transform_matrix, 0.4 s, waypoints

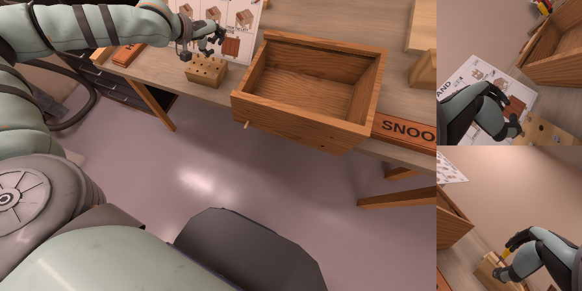R 568 -274 869, 68 18 -71, 69 18 71, 43, tips 13 12 105, 18 67 106, 4 67 105. L 625 294 819, 26 -10 -96, -87 41 -28, 10, tips 14 -23 91, 15 -56 92, 5 -36 62. Base. Head 27 50. Camera 222 35 1179, 29 29 -91, 43 -89 -15
right matrix: -0.254 0.685 0.683 0.568 0.967 0.175 0.184 -0.274 0.007 0.707 -0.707 0.869; gripper: 0.043; thumb: 0.013 0.012 0.105; index: 0.018 0.067 0.106; middle: 0.004 0.067 0.105
left matrix: -0.418 -0.870 0.262 0.625 -0.908 0.406 -0.101 0.294 -0.018 -0.280 -0.960 0.819; gripper: 0.010; thumb: 0.014 -0.023 0.091; index: 0.015 -0.056 0.092; middle: 0.005 -0.036 0.062
base: 0.000 0.000 0.000
head: 0.471 0.872

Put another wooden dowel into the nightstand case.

right matrix: -0.255 0.685 0.682 0.568 0.967 0.176 0.185 -0.274 0.007 0.707 -0.708 0.869; thumb: 0.013 0.011 0.105
left matrix: -0.433 -0.901 0.029 0.635 -0.901 0.433 -0.009 0.290 -0.004 -0.030 -1.000 0.810; thumb: 0.014 -0.024 0.091
head: 0.470 0.871
